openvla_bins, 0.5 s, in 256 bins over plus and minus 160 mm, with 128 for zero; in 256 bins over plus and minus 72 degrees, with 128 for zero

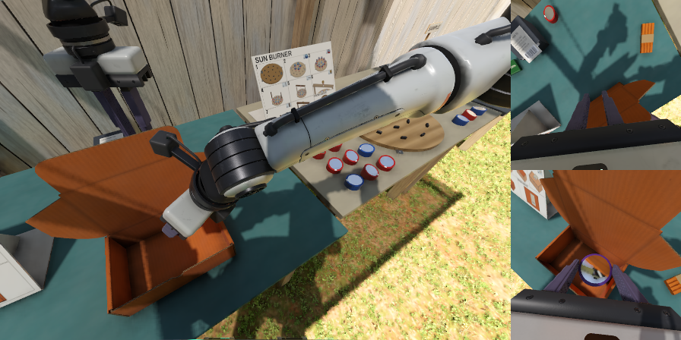R -147 94 399, -51 40 77, 50 -59 63, 80. L -251 -74 412, 0 67 74, 100 -1 1, 30. Base. Head 0 48. Camera 510, 0 -67 -74

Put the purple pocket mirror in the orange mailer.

52 161 124 140 105 117 145 128 128 128 128 128 128 60 128 128 128 128 128
